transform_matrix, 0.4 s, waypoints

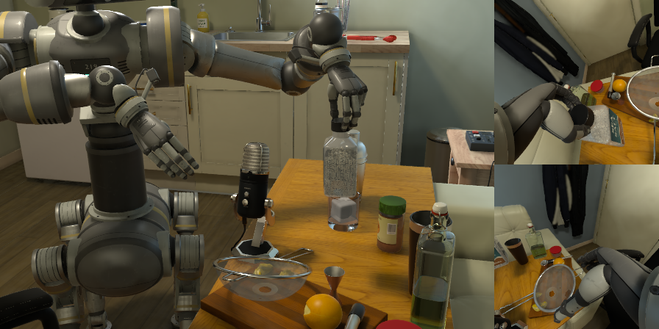R 594 200 922, -20 58 -79, 96 26 -6, 81, tips 13 -10 103, 18 89 104, 3 90 105, -11 90 102, -24 88 86. L 544 526 957, 0 1 -100, -97 -24 0, 31, tips 13 -17 104, 21 -61 105, 6 -60 105, -9 -36 47, -18 -35 43. Camera 1559 193 1253, -93 12 -34, 14 99 -3
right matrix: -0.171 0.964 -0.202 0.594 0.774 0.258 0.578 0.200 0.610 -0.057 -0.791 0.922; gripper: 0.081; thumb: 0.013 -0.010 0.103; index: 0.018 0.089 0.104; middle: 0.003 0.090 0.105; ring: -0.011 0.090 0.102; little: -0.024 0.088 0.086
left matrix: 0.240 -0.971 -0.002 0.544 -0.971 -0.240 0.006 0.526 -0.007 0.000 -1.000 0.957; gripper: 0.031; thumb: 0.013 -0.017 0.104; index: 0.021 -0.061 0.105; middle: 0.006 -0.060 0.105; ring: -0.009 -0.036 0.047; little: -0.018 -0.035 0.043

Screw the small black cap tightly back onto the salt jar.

right matrix: -0.192 0.925 -0.327 0.588 0.533 0.378 0.757 0.248 0.824 -0.029 -0.565 0.902
left matrix: 0.657 -0.754 -0.001 0.553 -0.754 -0.657 0.002 0.399 -0.002 -0.001 -1.000 0.970; gripper: 0.016; thumb: 0.017 -0.050 0.091; index: 0.018 -0.042 0.099; middle: 0.005 -0.045 0.099
